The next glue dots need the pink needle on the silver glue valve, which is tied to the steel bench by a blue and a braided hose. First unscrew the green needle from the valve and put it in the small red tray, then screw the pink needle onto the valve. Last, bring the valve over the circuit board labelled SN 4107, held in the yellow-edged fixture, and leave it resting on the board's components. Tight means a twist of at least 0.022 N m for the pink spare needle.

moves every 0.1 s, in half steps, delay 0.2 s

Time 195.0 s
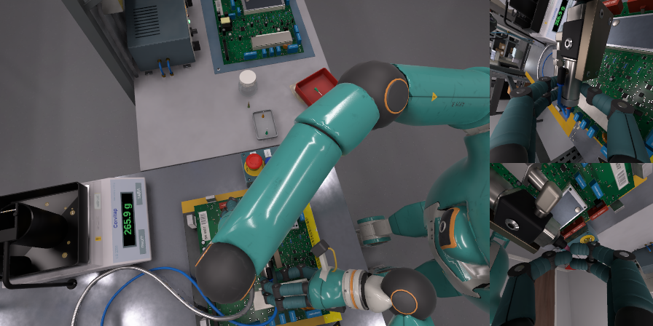C569 R496642278516588545412492547000t500493630i512506630m488505629e535585306 L505652245420559504554570546022t500520645i512482646m488480646e560642173

R499498509
R496496514
R496494514i500499500
R499496509
Ri500499500
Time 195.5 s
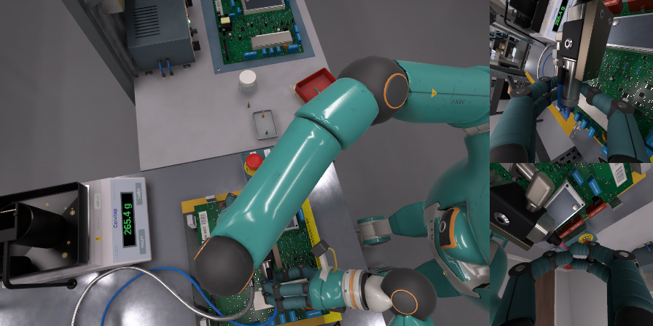C569 R495641279516588545412492547000t500494629i512506630m488505629e535584308 L505652245420559504554570546022t500520645i512482646m488480646e560642173

Rt500501499
Rt500502499i500499499m500499500
R499498503
R494492519496502499500t500499500i500502500m500502501
R491488535491504497500t500493501i500507501m500507501
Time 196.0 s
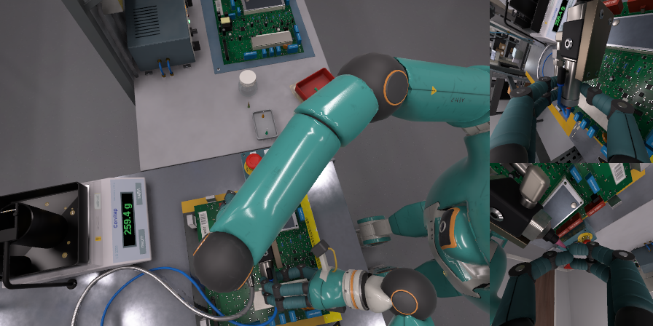C569 R495641281516588545412492547000t500494629i512505630m488505629e535584309 L505652245420559504554570546022t500520645i512482646m488480646e560642173

R494490527479508494500t500489502i500510501m500511501
R499496509470512493500t500490501i500509501
R500498500468514492500t500494500
R502500499468514492500
R503502501468514492500
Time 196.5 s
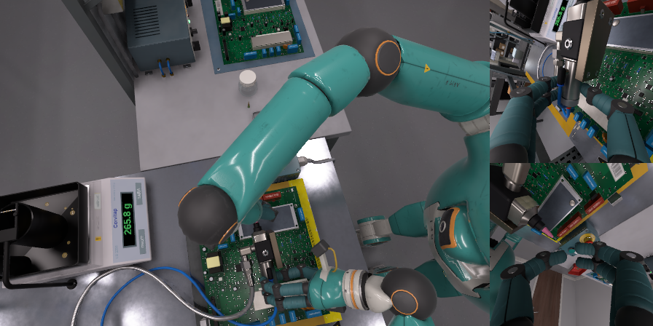C569 R494639285523593528415505553013t500484630i512514631m488514631e534583319 L505652245420559504554570546022t500520645i512482646m488480646e560642173

R503502501468514492500
R500502500468514492500
R500502500468514492500e502512550
R503502501465514491500
R503500501465514491500
